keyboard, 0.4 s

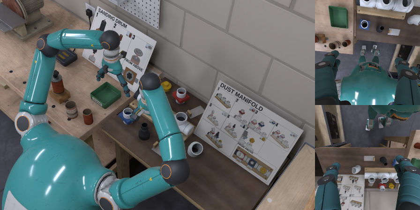R 13 1139 860, 1 100 0, -79 0 61, 126, tips 0 -75 146, 12 74 147, -12 74 147. L -133 1112 1041, 1 100 0, 79 -1 -61, 126, tips 0 75 145, 12 -74 147, -12 -74 147. Base. Camera 1478, 3 76 65, 100 -4 0

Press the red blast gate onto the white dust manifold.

B 44 -55 -9.6
